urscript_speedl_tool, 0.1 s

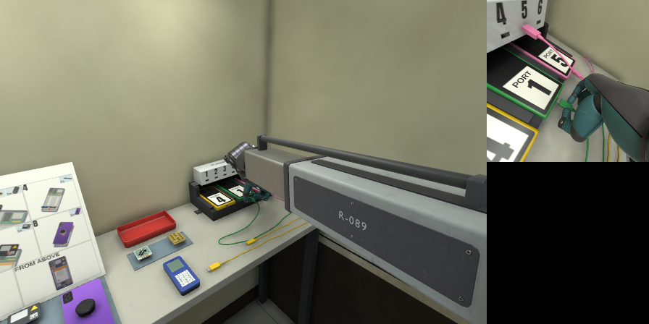R 27 458 789, -22 97 5, 78 14 61, 0, tips 18 35 104, 19 59 104, 7 34 77, -8 29 70, -17 31 62. Base. Camera 1253, 0 36 93, 100 1 0

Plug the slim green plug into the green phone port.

speedl(in_tool([0.004, -0.001, 0.002, 0.00, 0.00, 0.00]), a=5)
rq_move(255)
set_thumb([0.000, 0.000, 0.000])
set_index([0.000, 0.000, 0.000])
set_middle([0.000, 0.000, 0.000])
set_ring([0.000, 0.000, 0.000])
set_little([0.000, 0.000, 0.000])
set_base([0.000, 0.000, 0.00])
